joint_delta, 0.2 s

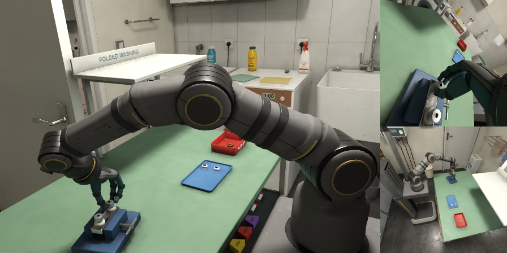R joints -34 51 -17 67 -20 80 121, 537 100 82, 0 0 -100, -6 -100 0, 19, tips 11 21 105, 20 53 105, 5 53 104. Torso joints 581. Base. Camera 35 534 512, 48 -80 -36, -87 -49 -6

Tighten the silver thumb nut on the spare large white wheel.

R476376512712371265351510t502497500i500507500m500507501 B500500500
